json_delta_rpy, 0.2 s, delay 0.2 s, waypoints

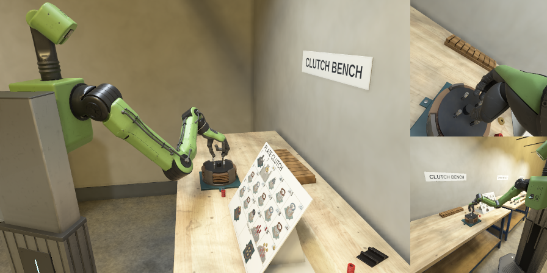R 485 -439 133, 4 -3 -100, 32 -95 4, 26, tips 15 26 125, 24 67 125, 6 67 125, -10 40 66. Base. Camera -738 -783 646, 90 30 -32, 30 -95 -5

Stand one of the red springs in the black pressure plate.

{"arm": {"position": {"x": -0.6, "y": 0.5, "z": 13.3}, "rotation": {"roll": -0.5, "pitch": 0.1, "yaw": 0.0}, "grip": 0.28, "thumb": {"thumb_x": 0.0, "thumb_y": 0.3, "thumb_z": -0.7}, "index": {"index_x": -0.9, "index_y": -0.4, "index_z": 0.9}, "middle": {"middle_x": 0.0, "middle_y": -0.1, "middle_z": 0.0}, "ring": {"ring_x": 0.0, "ring_y": 0.0, "ring_z": 0.1}}}
